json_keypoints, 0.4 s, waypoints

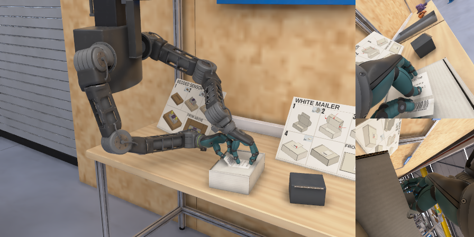R 542 -60 101, 68 -61 -42, 65 22 73, 16, tips 15 32 124, 21 62 125, 4 63 126, -13 63 122. L 609 -75 90, 6 0 -100, -99 -14 -6, 34, tips 16 -24 124, 21 -73 126, 4 -72 126, -12 -72 122. Base. Camera 910 -1543 758, -35 88 -31, 93 36 -2
{"right": {"points": [461.0, 13.3, 151.2, 530.6, -63.5, 88.0, 553.8, -55.5, 114.2], "thumb": [14.6, 31.6, 124.4], "index": [21.0, 62.2, 125.4], "middle": [3.8, 62.6, 125.5], "ring": [-12.7, 63.1, 121.7]}, "left": {"points": [600.9, -75.5, 209.9, 581.8, -79.1, 88.4, 635.3, -71.4, 91.8], "thumb": [15.7, -23.6, 124.0], "index": [21.3, -73.5, 125.8], "middle": [3.9, -72.0, 125.7], "ring": [-12.4, -72.2, 121.8]}, "base": [0.0, 0.0, 0.000]}

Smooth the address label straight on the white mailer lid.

{"right": {"points": [457.7, 13.3, 150.1, 527.0, -63.5, 86.8, 550.5, -55.5, 113.1], "thumb": [14.3, 31.2, 123.9], "middle": [3.8, 62.7, 124.7], "ring": [-12.7, 63.5, 121.7]}, "left": {"points": [598.8, -74.8, 201.0, 571.7, -78.7, 79.1, 640.3, -69.0, 83.3], "thumb": [13.9, -7.2, 124.8], "index": [20.5, -71.6, 125.1], "middle": [3.8, -72.6, 125.3], "ring": [-12.3, -72.0, 121.7]}}
